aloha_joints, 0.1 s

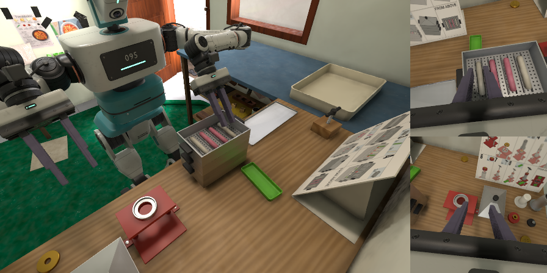R joints 61 71 -24 130 -105 98 45, 464 -324 257, 67 3 -74, 3 -100 -1, 52. L joints 91 40 -79 123 -121 89 74, 514 111 170, 63 -8 -77, -13 -99 0, 25. Torso joints 266. Base. Camera 858 -307 600, -54 49 -68, 69 72 -3
[1.593, 0.693, -1.383, 2.145, -2.107, 1.548, 1.289, 0.19, 1.070, 1.237, -0.426, 2.272, -1.838, 1.703, 0.788, 0.40, 0.266, 0.000, 0.000, 0.000]

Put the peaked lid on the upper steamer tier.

[1.648, 0.757, -1.307, 2.152, -1.997, 1.547, 1.173, 0.19, 1.051, 1.177, -0.514, 2.231, -2.002, 1.726, 0.877, 0.40, 0.266, 0.000, 0.000, 0.000]
